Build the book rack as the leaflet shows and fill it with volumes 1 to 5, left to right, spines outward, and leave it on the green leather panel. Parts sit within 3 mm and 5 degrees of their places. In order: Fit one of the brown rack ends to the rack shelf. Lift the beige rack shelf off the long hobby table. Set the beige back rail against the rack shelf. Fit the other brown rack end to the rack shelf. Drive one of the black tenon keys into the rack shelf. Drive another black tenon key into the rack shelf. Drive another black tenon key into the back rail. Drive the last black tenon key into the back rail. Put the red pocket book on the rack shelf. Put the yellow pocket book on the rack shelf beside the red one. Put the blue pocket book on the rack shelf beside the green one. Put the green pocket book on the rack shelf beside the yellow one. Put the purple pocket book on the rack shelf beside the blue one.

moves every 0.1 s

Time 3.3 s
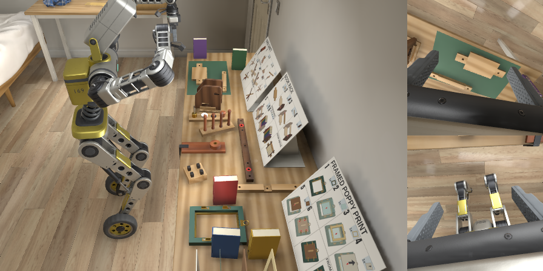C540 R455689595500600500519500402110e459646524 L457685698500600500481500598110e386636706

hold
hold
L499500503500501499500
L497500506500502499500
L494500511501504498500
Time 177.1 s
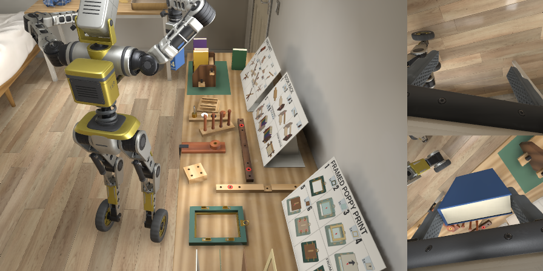C540 R467670639500600500547500588094e500606575 L333709703500600500544500590110e291643646

B566500501
B569500501
B571500501
B573500501
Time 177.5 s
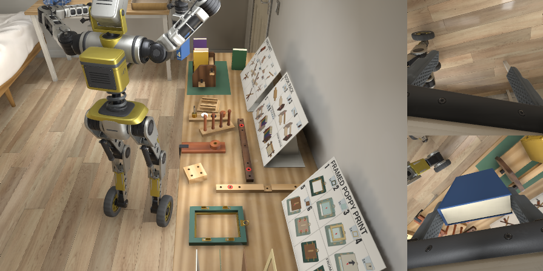C540 R473670668500600500547500589094e506606604 L339709732500600500544500590110e298643674

B573500501
B572500500
B571500500
B569500501
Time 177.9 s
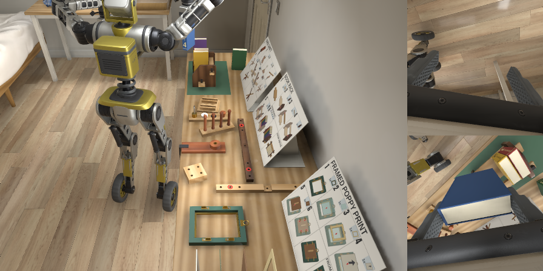C540 R480670698500600500546500589094e513606635 L346709762500600500543500590110e304643704

B565500501
B561500501
B557500500
B551500500
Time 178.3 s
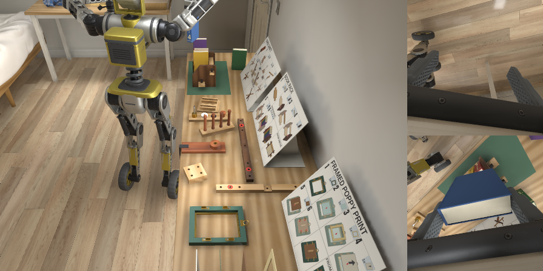C540 R485670725500600500546500589094e518606661 L351709788500600500543500590110e310643730

B545501501
B538501501
B532500500
B524499500
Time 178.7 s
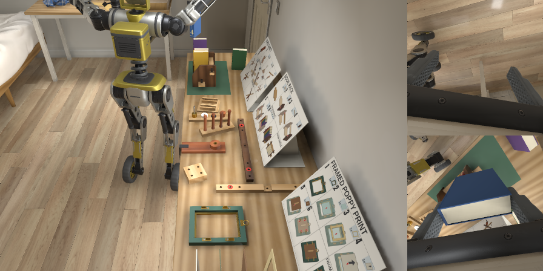C540 R488670740500600500546500589094e522606678 L354709803500600500543500590110e313643746

B516500500
B508500500
B502500498
B500500492
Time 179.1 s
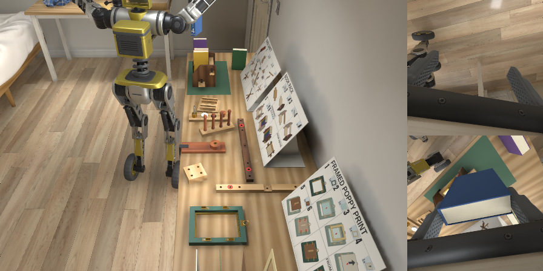C540 R490670746500600500546500589094e523606682 L356709809500600500543500590110e314643751

B501500483
B502500474
L501500501 B503500465
B503500457
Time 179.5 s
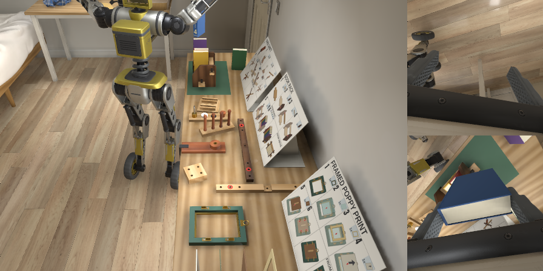C540 R495670740500600500552500585094e524606674 L366709813500600500550500587110e320643758

R501499499 B503500450
L501500500 B503500444
B504500437
B505500432
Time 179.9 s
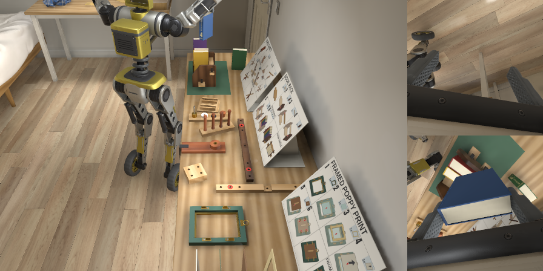C540 R506670727500600500566500575094e523606657 L391709820500600500563500578110e337643773

B505500427
B505499423
R500499499 B505499419
L501500499 B505499417
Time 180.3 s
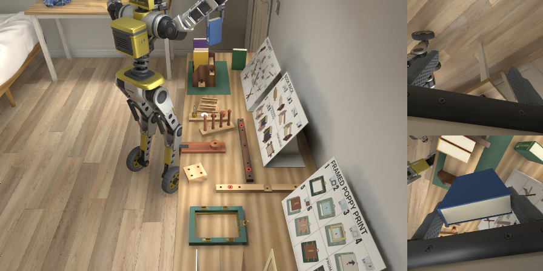C540 R517670706500600500581500559094e519606634 L426709823500600500579500561110e363643790

B505500416
L500500500 B505500416
B505500416
B505499418
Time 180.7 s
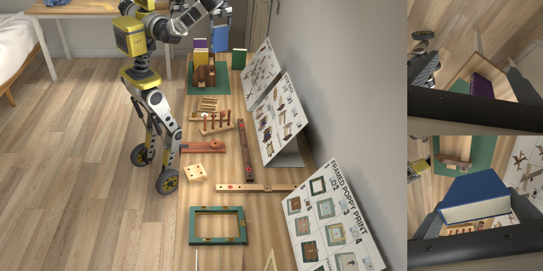C540 R524670681500600500593500537094e507606611 L465709817500600500592500540110e395643800

B505499420
B505500423
B504500427
B504500433
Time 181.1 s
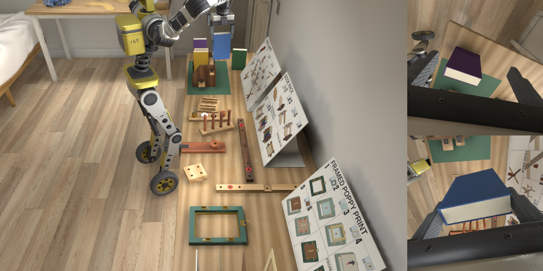C540 R524670657500600500599500515094e492606592 L498709802500600500598500518110e426643802

B504500438
L499500500 B504500444
R500499501 L499500501 B503500451
B502500459
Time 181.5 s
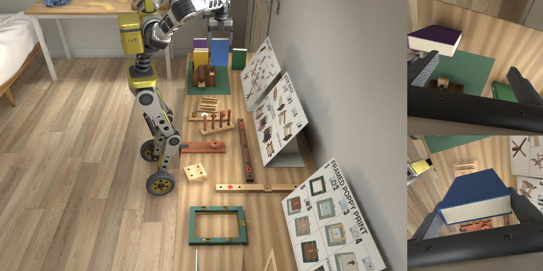C540 R521670639500600500600500498094e478606582 L519709788500600500600500501110e449644799

B502500467
R500499501 B502500476
L499500501 B501500484
hold
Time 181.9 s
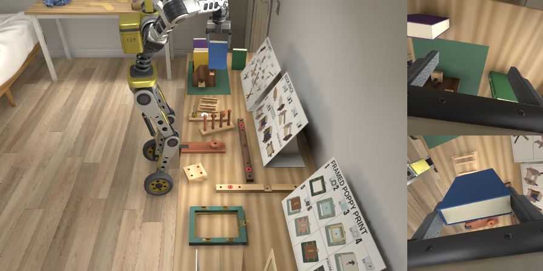C540 R519670632500600500599500490094e472606578 L528709780500600500600500493110e459644797

R499499501
hold
hold
hold
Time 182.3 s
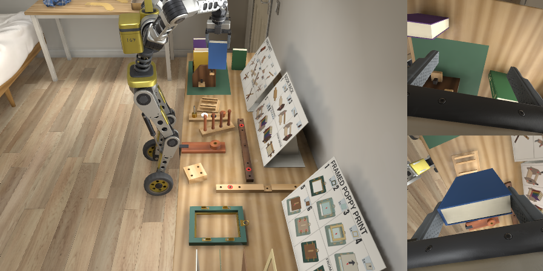C540 R518670632500600500599500490094e471606578 L528709780500600500600500493110e459644797

hold
L505502494
L512504486
L520506476500501500500
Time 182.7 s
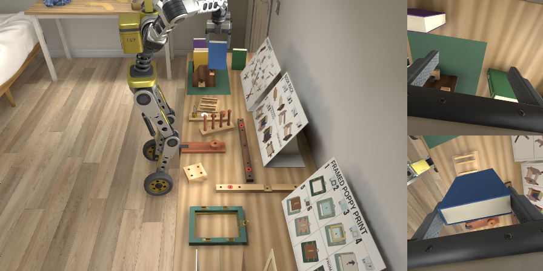C540 R518670632500600500599500490094e471606578 L531710776500600500600500493110e461644795

L526508470
L531510464500501500500
L533511461500501500500e537504467
L534512459500502500500e537506462
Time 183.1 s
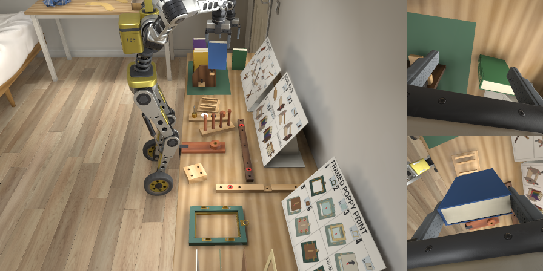C540 R518670632500600500599500490094e471606578 L545715760499600500600501491110e475646784

L534511460e533509460
L532510462500501499500
L528509467501501499500
L521507476
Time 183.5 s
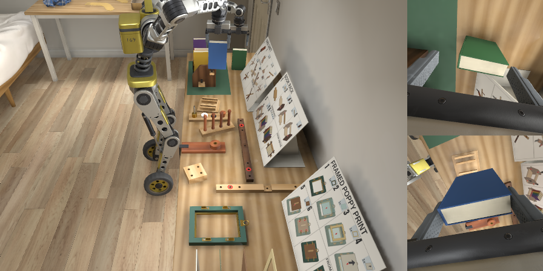C540 R518670632500600500599500490094e471606578 L557719745500600500599501489110e488650767

L514504484
L507502493
L502501498
hold
hold
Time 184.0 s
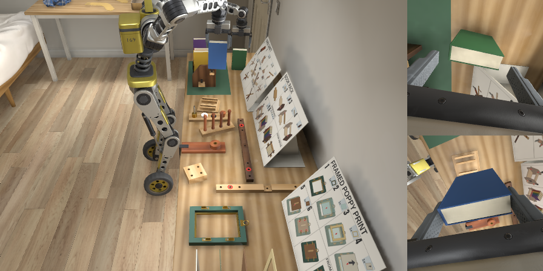C540 R518670632500600500599500490094e471606578 L560720742500600501599500489110e491653761

hold
hold
L500508501
L501516501
L501521500
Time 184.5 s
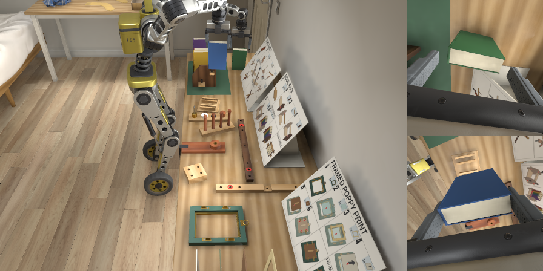C540 R518670632500600500599500490094e471606578 L560723742500600501599500489110e492654760

L501522500
L500521501
L500517501
L500509500
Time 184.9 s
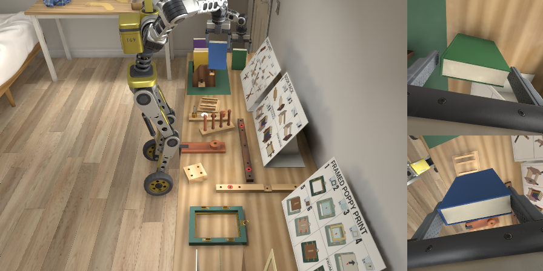C540 R518670632500600500599500490094e471606578 L560732743500600501599500489110e492660759

hold
hold
L500499500499500501471
hold
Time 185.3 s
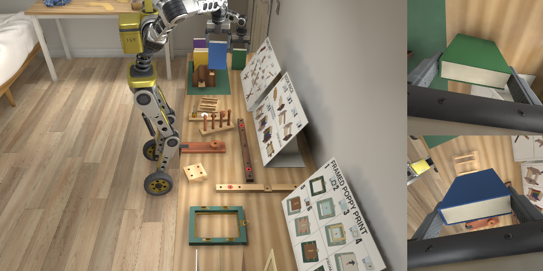C540 R518670632500600500599500490094e471606578 L560732743499600500599501489094e492660758

L500500500500500500500
hold
hold
hold
L499491500e501492502
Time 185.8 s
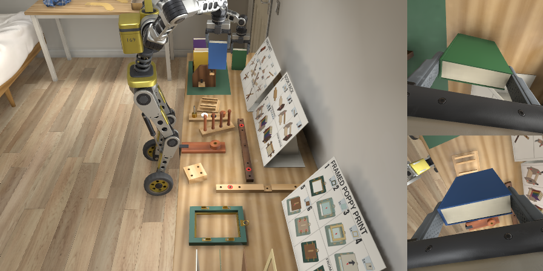C540 R518670632500600500599500490094e471606578 L560732743499600500599501489094e492660758

L497480499e499484507
L492467498e494475515
L484460496500499500500
L478456495
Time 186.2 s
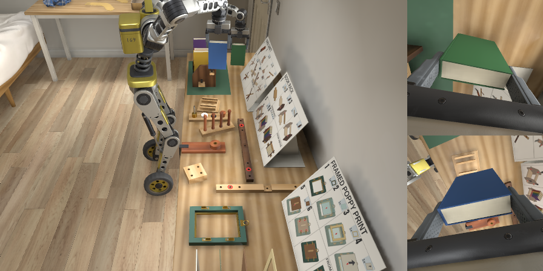C540 R519670632500600500599500490094e471606578 L557720742500600500599500490094e490651764

L473456493500498500500
L471456492
L470456492500498500500e482473519
L470457492e482472515
